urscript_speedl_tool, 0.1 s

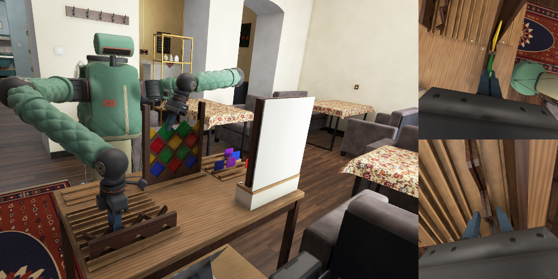R -251 508 650, 0 100 0, 63 0 -78, 36. L -156 297 1046, -32 91 -26, -63 0 78, 2. Base. Camera 554, 2 31 95, 100 -8 0

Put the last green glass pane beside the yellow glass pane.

speedl(in_tool([0.005, 0.002, 0.006, 0.00, 0.00, 0.00]), a=5) # right
rq_move(255) # right
speedl(in_tool([0.005, -0.005, 0.006, 0.01, 0.04, 0.00]), a=5) # left
rq_move(199) # left
set_base([0.000, 0.000, 0.00])
